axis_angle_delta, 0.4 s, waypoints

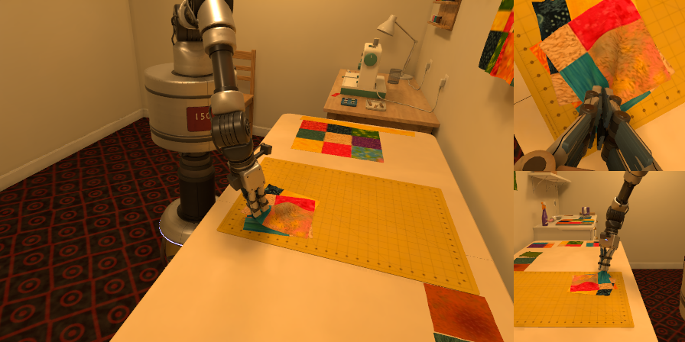R 575 -8 794, -4 34 -94, 99 10 0, 2. Camera 1199 -369 1305, -76 43 -48, 46 88 5

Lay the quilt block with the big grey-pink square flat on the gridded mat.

position: 0.0 -0.5 -2.4; rotation: 0.00 0.00 -1.00 0.5; gripper: 0.5
